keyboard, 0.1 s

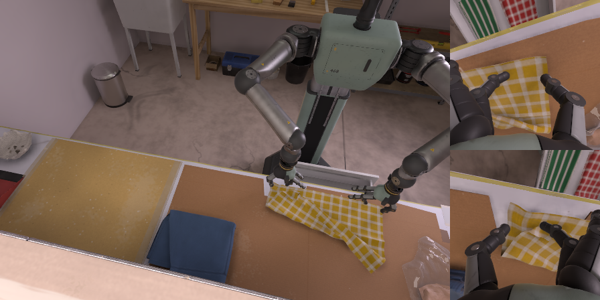R 251 1087 642, -1 100 0, 100 1 4, 52, tips 0 -36 145, 23 102 129, 0 34 147, -23 101 131. L 645 1093 539, -1 100 2, 84 2 -54, 54, tips 0 37 145, 23 -103 129, 0 -35 147, -23 -103 129. Base. Camera 1979, 0 79 61, 100 -1 0

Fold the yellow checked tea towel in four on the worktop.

R> d1 f2 w1 x2 L> f1 w1 x1
